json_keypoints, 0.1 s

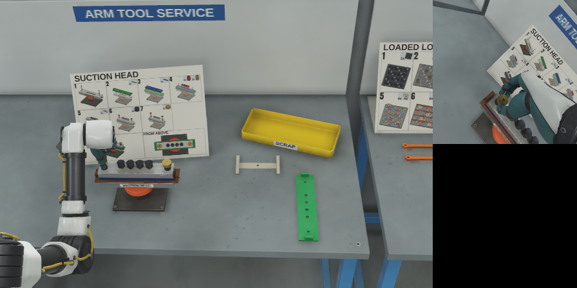R 568 -237 159, 0 0 -100, 94 33 0, 22, tips 15 27 125, 24 64 126, 6 65 126, -10 41 66, -21 39 59. Base. Camera -596 -681 1379, 71 6 -70, 4 -100 -5
{"arm": {"points": [568.6, -237.0, 278.6, 548.4, -243.6, 158.6, 588.0, -229.7, 158.5], "thumb": [14.8, 27.4, 125.4], "index": [24.2, 64.0, 125.9], "middle": [6.2, 64.7, 126.1], "ring": [-10.1, 40.7, 65.9], "little": [-21.4, 38.6, 59.2]}, "base": [0.0, 0.0, 0.000]}

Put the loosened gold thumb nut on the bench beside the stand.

{"arm": {"points": [568.8, -237.4, 278.3, 556.2, -241.9, 158.3, 580.3, -232.1, 158.3], "thumb": [15.8, 35.3, 122.4], "index": [23.3, 57.8, 124.3], "middle": [6.2, 58.4, 123.4], "ring": [-10.1, 40.7, 62.9], "little": [-20.4, 39.6, 57.2]}, "base": [0.1, 0.0, 0.000]}
